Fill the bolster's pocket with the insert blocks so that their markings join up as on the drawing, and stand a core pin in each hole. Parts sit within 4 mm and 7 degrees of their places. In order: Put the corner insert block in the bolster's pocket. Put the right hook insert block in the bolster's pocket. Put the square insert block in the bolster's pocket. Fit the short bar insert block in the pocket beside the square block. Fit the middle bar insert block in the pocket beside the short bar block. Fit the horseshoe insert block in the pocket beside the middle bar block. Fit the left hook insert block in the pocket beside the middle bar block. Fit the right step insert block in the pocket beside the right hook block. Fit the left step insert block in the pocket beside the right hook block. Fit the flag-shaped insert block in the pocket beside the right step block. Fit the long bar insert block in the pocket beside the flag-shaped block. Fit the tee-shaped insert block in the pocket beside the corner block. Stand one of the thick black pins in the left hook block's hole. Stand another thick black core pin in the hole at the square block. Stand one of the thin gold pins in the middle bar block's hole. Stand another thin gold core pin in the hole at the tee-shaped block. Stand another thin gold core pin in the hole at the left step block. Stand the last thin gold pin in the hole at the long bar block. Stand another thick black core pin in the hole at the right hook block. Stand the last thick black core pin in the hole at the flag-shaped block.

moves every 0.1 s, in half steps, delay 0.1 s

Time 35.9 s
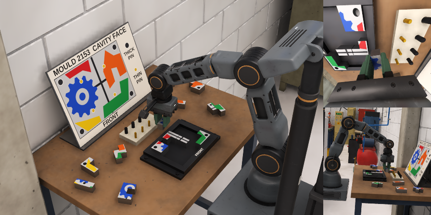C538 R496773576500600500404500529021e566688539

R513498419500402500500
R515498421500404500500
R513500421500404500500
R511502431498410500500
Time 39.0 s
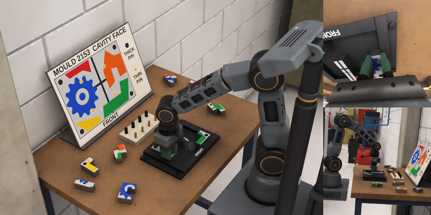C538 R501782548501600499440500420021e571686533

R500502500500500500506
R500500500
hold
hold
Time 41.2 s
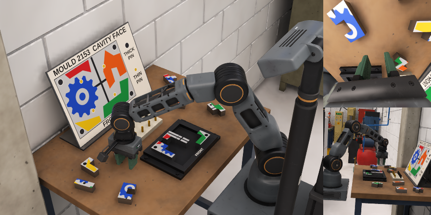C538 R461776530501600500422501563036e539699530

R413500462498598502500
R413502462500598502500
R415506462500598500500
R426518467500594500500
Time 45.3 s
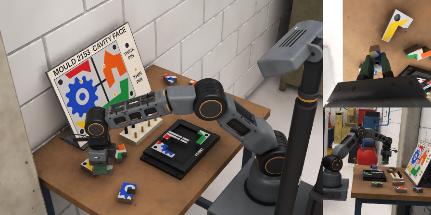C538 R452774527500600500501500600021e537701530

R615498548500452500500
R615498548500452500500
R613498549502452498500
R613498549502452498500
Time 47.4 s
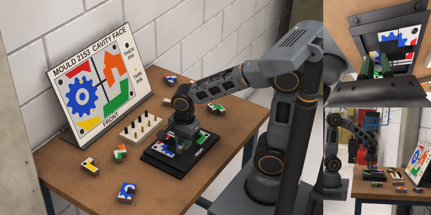C538 R513774552501600498419502559021e585685530

R498506498
R500508500
R500510500
R500510500
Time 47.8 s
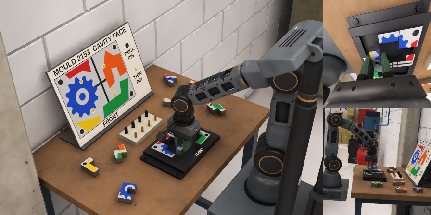C538 R513776552501600498419502559021e584685530

R500510500
R500510500
R500510500
R500510500
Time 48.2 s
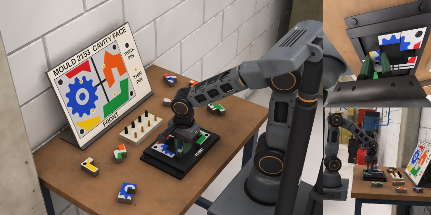C538 R513778552501600498419502559021e583685531

R502508500
R500508502
R500510502
R500508500
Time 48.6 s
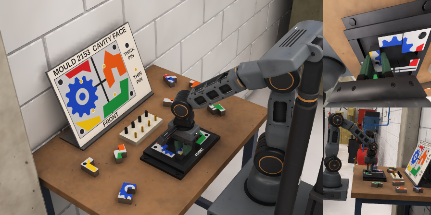C538 R513781552501600498419502559021e581685531

R500506500
R500504500502500500510
R500502500500500500506
hold
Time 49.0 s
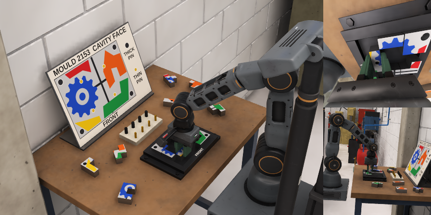C538 R513782552501600499419501559021e580685532

R500500500500500500500
hold
hold
hold
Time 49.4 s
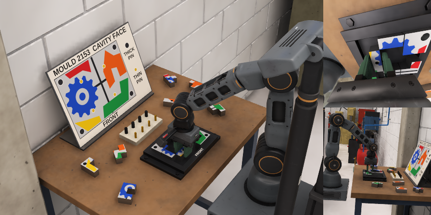C538 R513782552501600499419501559027e580685532

hold
R500492500
R500482500
R498476498
R493474492500498500531
R479484479500492500500
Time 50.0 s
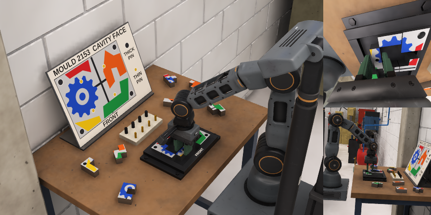C538 R513779552501600499419501559027e583685531

R462494464500488500500
R440500446500486500500
R427500431500482500500
R419500423500482502500
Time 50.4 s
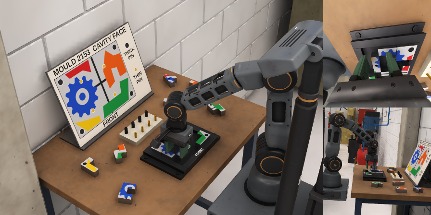C538 R505777545501600499415501552049e578685532

R417500421500482502500
R416500419500482502500
R417500421498480500500
R417500423498480500500
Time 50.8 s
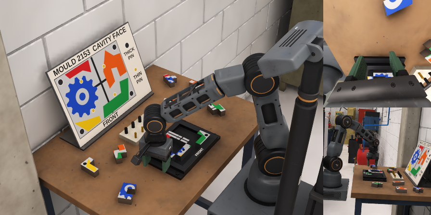C538 R488777529500600500409500540058e563688530

R417502423498480502500
R429512435500484502500
R444520448500486502500
R464518466500490500500
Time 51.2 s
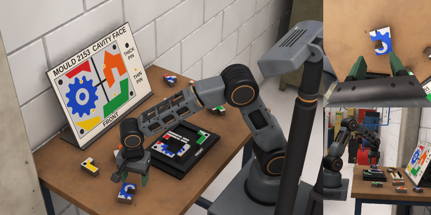C538 R470779512500600500404500526058e546695524

R481508483498494500500
R494502494
hold
R500500500500500502500
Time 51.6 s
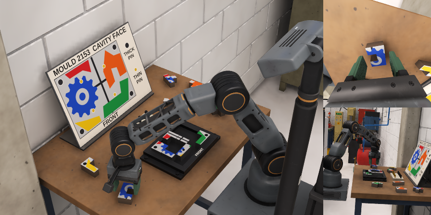C538 R467780508500600500403501523058e543697523

hold
hold
hold
hold
R500506502
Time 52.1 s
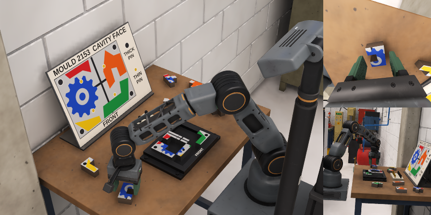C538 R467780508500600500403500523058e544697523

R502512502
R502516502500500498500
R502516500500500498492
R500512500
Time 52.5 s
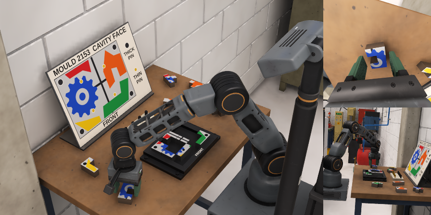C538 R467783509501600500403501523058e543697523

R500508500
hold
hold
R500500502500500500481
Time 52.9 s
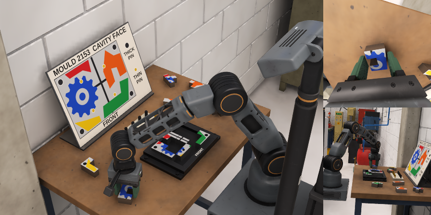C538 R467784509501600500403501523050e542698523

hold
hold
R500500500
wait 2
R500492500
R500480500
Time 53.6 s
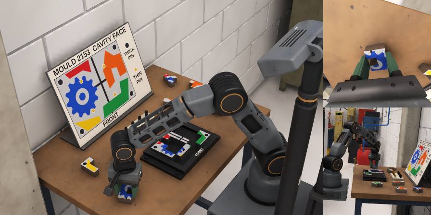C538 R467784509501600500403501523043e542697523

R502458502500504500500
R504444504500510502500
R511446511500532502500
R517462521500556500500
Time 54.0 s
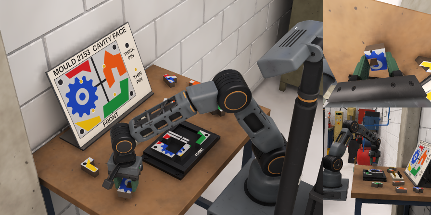C538 R467776509500600500404500528043e545696523

R526480534500578498500
R535494544500592500500
R539498547500598500500
R541496549500600500500
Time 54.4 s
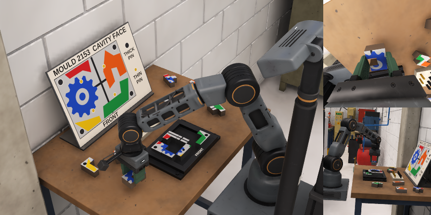C538 R475773518500600500443500582043e553691527

R541496549500600498500
R541498549500600500500
R541498549500600500500
R541496549500600500500
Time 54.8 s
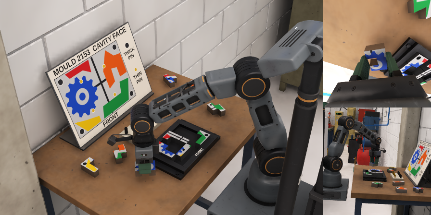C538 R482773527500600500502500600043e559689529

R539496549500602498500
R539498549500600498500
R541498549500600500500
R541496549502600500500
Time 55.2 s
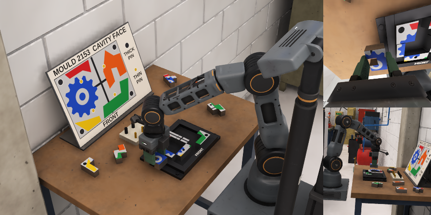C538 R492773539500600499575500566043e568687532

R541496549502598498500
R539498549500598498500
R539496549500600500500
R539496547500600500500
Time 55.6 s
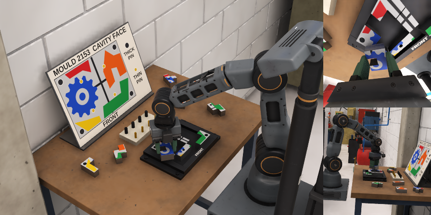C538 R500773549501600499600499500043e574686533

R535498540502592500500
R528498534502582500500
R518498523500558500500
R509496511500530500500
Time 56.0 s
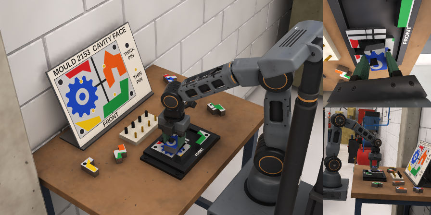C538 R506773556501600500584499446043e578685532

R504496504500512500500
hold
hold
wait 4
R500498500
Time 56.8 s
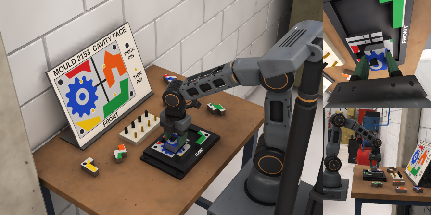C538 R506773557501600500581499441043e578685532

R500500502500502500500
R500502504
R502506502
R502508500
R500508500
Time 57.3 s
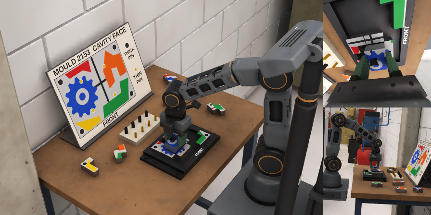C538 R507775557501600500580499441043e578685533

R500506500
R500508500
R500508500
R500508500
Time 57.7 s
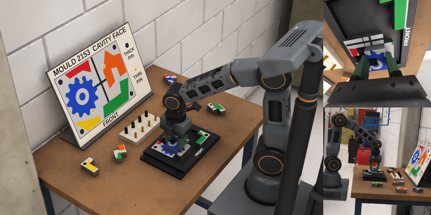C538 R507777557501600500580499441043e576685533

R502508500
R502508500
R500506500
R500504500
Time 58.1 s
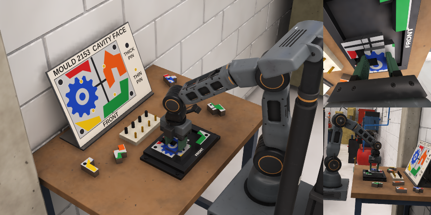C538 R507779557501600500580499441043e575685533

hold
hold
R500500500500500500510
R500500500500500500506
